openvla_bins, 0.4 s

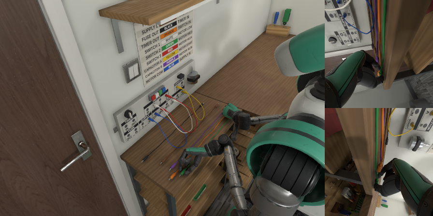R 401 29 1218, 54 -4 84, -78 -39 48, 6, tips 12 32 124, 15 63 125, 6 43 74, -10 41 66, -22 39 60. L 96 278 955, -51 86 -9, 77 40 -50, 7, tips 12 -31 124, 15 -63 125, 7 -44 74, -10 -40 66, -21 -39 60. Base. Camera 831, -9 -77 -63

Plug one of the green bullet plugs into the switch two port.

128 128 128 128 128 128 10 129 131 128 128 126 128 128 128 128 128 128 128 128 128 128 128 128 128 128 128 128 9 129 125 128 128 131 128 128 128 128 128 128 128 128 128 128 128 128 128
